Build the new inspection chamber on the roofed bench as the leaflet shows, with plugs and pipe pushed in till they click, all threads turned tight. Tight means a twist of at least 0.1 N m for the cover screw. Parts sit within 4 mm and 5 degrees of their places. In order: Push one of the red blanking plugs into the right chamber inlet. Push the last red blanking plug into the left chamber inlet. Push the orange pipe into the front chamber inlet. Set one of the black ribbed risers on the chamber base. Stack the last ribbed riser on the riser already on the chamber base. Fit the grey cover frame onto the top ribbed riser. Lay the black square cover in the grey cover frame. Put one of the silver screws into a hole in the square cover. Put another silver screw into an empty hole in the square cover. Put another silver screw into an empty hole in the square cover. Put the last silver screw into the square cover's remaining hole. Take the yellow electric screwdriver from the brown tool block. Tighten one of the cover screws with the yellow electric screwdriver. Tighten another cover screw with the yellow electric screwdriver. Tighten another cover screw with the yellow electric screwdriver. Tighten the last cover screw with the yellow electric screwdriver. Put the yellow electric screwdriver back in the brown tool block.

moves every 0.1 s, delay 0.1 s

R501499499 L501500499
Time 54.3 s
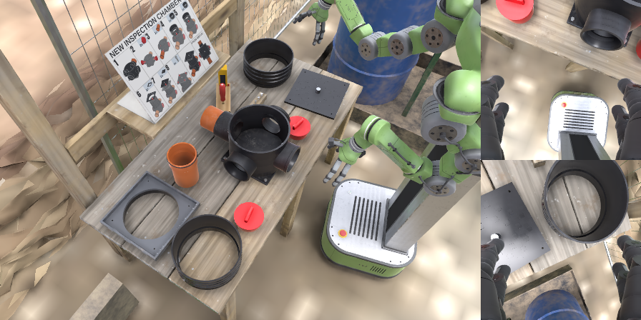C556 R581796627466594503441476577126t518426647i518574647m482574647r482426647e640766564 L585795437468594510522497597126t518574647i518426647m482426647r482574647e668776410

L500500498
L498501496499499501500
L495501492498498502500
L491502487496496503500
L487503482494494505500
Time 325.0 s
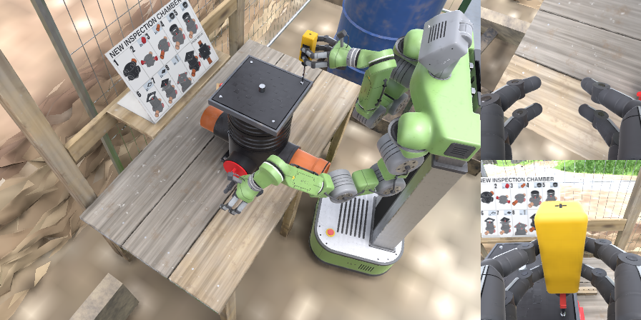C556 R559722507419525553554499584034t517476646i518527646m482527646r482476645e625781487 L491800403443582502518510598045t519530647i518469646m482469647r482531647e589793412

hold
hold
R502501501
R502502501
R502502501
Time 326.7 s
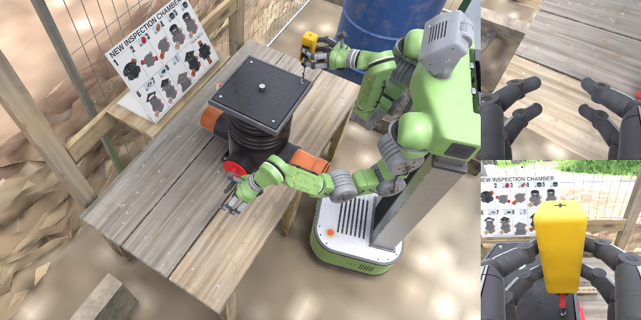C556 R560723507419525553554499584034t518476646i518526646m482526646r482476645e623783485 L491800403443582502518510598045t519530647i518469646m482469647r482531647e589793412

hold
hold
hold
hold
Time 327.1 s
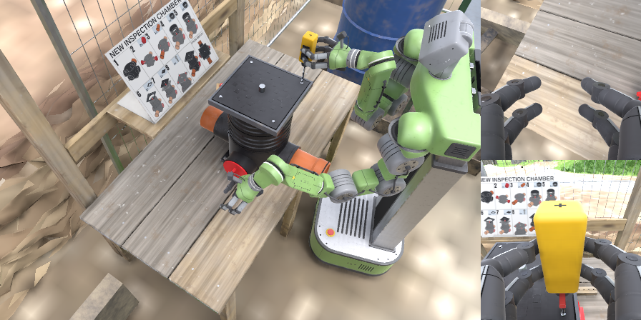C556 R560723507419525553554499584034t518476646i518526646m482526646r482476645e623783485 L491800403443582502518510598045t519530647i518469646m482469647r482531647e589793412

R501502500
hold
hold
hold
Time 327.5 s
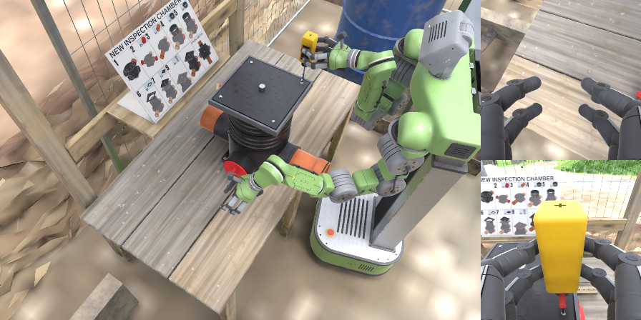C556 R560723507419525553554499584034t518476646i518526646m482526646r482476645e623783485 L491800403443582502518510598045t519530647i518469646m482469647r482531647e589793412

R500502501
hold
hold
R501502500
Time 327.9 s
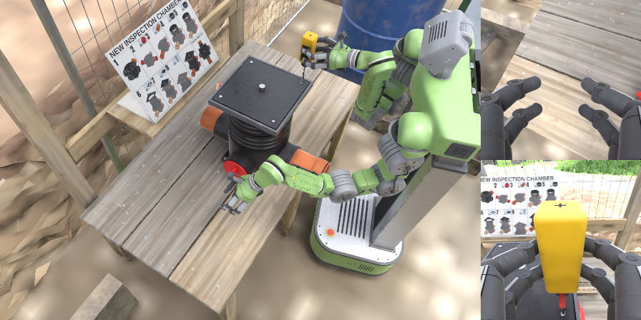C556 R559723507419525553554499584034t518476646i518526646m482526646r482476645e623783485 L491800403443582502518510598045t519530647i518469646m482469647r482531647e589793412

hold
hold
hold
hold
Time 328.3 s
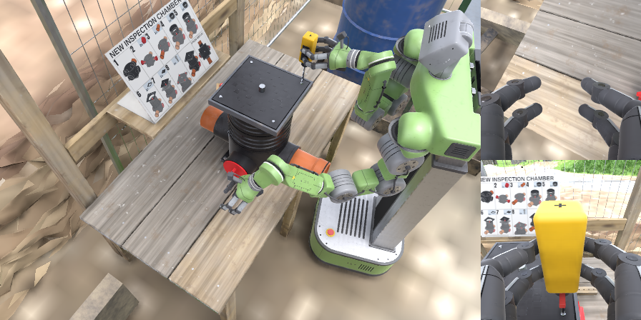C556 R560723507419525553554499584034t518476646i518526646m482526646r482476645e623783485 L491800403443582502518510598045t519530647i518469646m482469647r482531647e589793412

hold
R501502501
hold
hold
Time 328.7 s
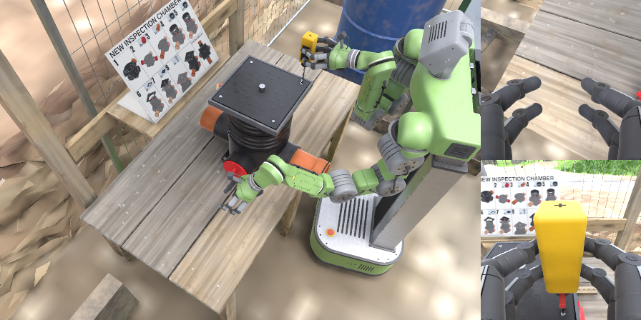C556 R560724507419525553554499584034t518476646i518526646m482526646r482475645e623783485 L491800403443582502518510598045t519530647i518469646m482469647r482531647e589793412

R500502500
hold
hold
hold
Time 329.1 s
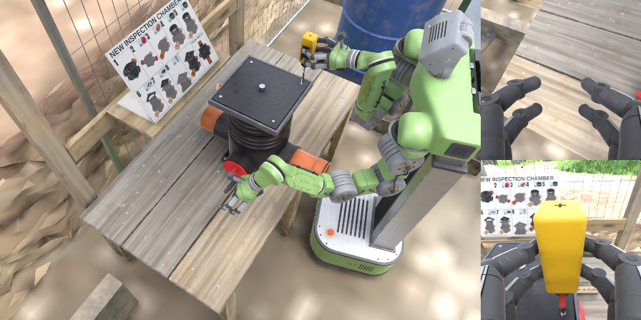C556 R559724507419525553554500584034t518476646i518526646m482526646r482476646e623783485 L491800403443582502518510598045t519530647i518469646m482469647r482531647e589793412

R501502501
hold
hold
hold
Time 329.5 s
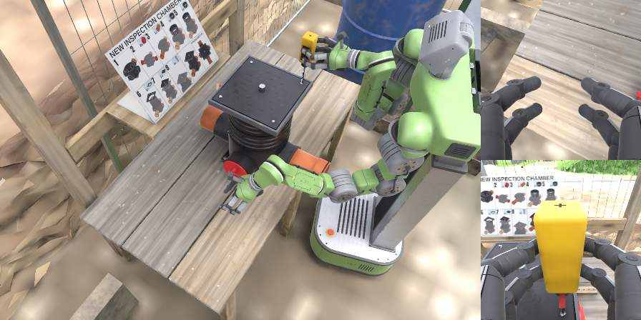C556 R560724507419525553554499584034t518476646i518526646m482526646r482475646e624783485 L491800403443582502518510598045t519530647i518469646m482469647r482531647e589793412

hold
R501502500
hold
hold
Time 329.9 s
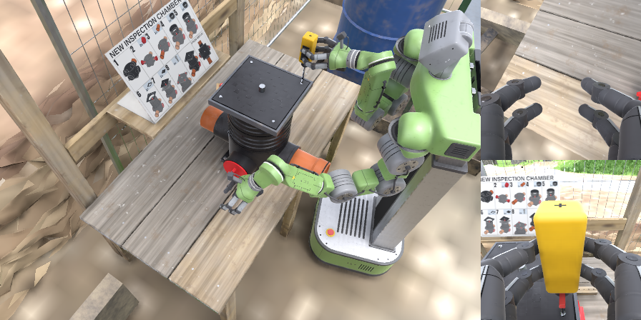C556 R560724507419525553554500584034t518476646i518526646m482526646r482475646e624783485 L491800403443582502518510598045t519530647i518469646m482469647r482531647e589793412

hold
hold
R500502501
hold
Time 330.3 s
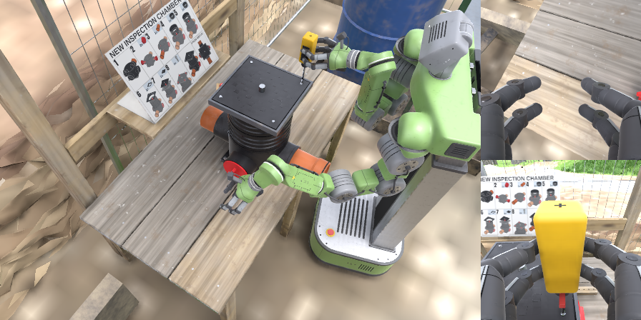C556 R560724507419525553554500584034t518476646i518526646m482526646r482475646e624783485 L491800403443582502518510598045t519530647i518469646m482469647r482531647e589793412

hold
R501502500
hold
hold
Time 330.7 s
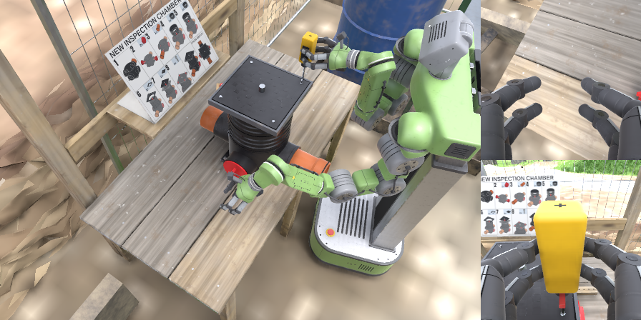C556 R560724507419525553554500584034t518476646i518526646m482526646r482475646e624783486 L491800403443582502518510598045t519530647i518469646m482469647r482531647e589793412

hold
hold
hold
hold
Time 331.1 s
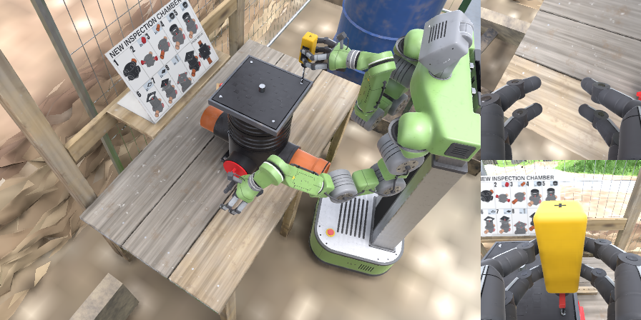C556 R560724507419525553554499584034t518476646i518526646m482526646r482475646e624783486 L491800403443582502518510598045t519530647i518469646m482469647r482531647e589793412

hold
hold
hold
hold
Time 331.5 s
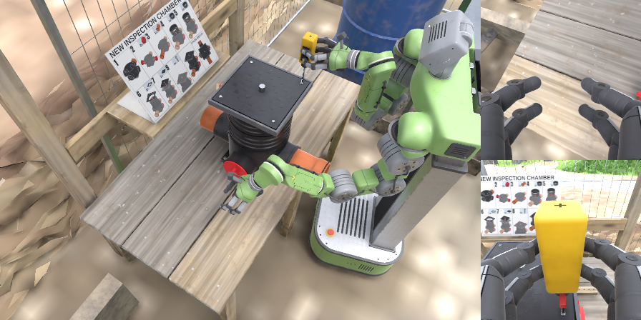C556 R560724507418525552554499584034t518476646i518526646m482526646r482476645e624783486 L491800403443582502518510598045t519530647i518469646m482469647r482531647e589793412

hold
hold
hold
R501502502
